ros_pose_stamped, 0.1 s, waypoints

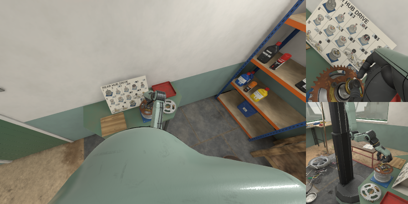R 587 -100 198, -1 0 -100, 96 28 -1, 13, tips 23 33 129, 24 79 130, 8 53 83, -13 50 74. Base. Head -14 58. Camera 98 -17 993, 52 -13 -85, -24 -97 0
pose: {position: {x: 0.5869, y: -0.1000, z: 0.1982}, orientation: {x: -0.600, y: -0.800, z: 0.002, w: 0.003}}
gripper: {position: 0.0135}
thumb: {thumb_x: 0.0225, thumb_y: 0.0333, thumb_z: 0.1290}
index: {index_x: 0.0235, index_y: 0.0788, index_z: 0.1304}
middle: {middle_x: 0.0083, middle_y: 0.0529, middle_z: 0.0834}
ring: {ring_x: -0.0134, ring_y: 0.0503, ring_z: 0.0741}
base: {forward: 0.0000, left: 0.0000, turn_left: 0.000}
head: {pan: -0.243, tilt: 1.006}

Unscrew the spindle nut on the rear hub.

pose: {position: {x: 0.5856, y: -0.1000, z: 0.1980}, orientation: {x: -0.746, y: -0.666, z: 0.000, w: -0.001}}
gripper: {position: 0.0140}
thumb: {thumb_x: 0.0226, thumb_y: 0.0333, thumb_z: 0.1290}
index: {index_x: 0.0235, index_y: 0.0791, index_z: 0.1304}
middle: {middle_x: 0.0084, middle_y: 0.0526, middle_z: 0.0895}
ring: {ring_x: -0.0134, ring_y: 0.0491, ring_z: 0.0785}
